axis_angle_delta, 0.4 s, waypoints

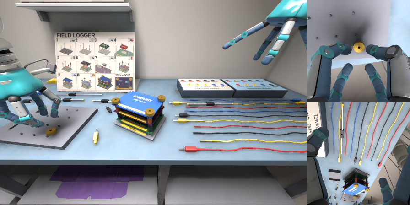R 472 -300 205, -2 15 -99, -82 56 10, 116, tips 0 -65 123, 96 0 109, 0 65 123, -96 0 109. L 369 303 77, 0 0 -100, 55 -84 0, 35, tips 0 25 123, 24 0 123, 0 -24 123, -24 0 123. Base. Head 0 34. Camera 165 0 264, 82 0 -57, 0 -100 0

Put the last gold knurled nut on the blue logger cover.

right position: 0.0 0.0 0.0; gripper: 11.7; index: 0.0 0.0 0.0; middle: 0.0 0.0 0.0; ring: 0.0 0.0 0.0
left position: -0.4 -0.1 -4.8; rotation: 0.00 0.01 -1.00 9.5; gripper: 3.4; thumb: 0.0 0.0 -0.1; index: 0.1 0.0 0.0; middle: 0.0 0.0 0.0; ring: 0.0 0.0 0.0
base: 0.0 0.0 0.0
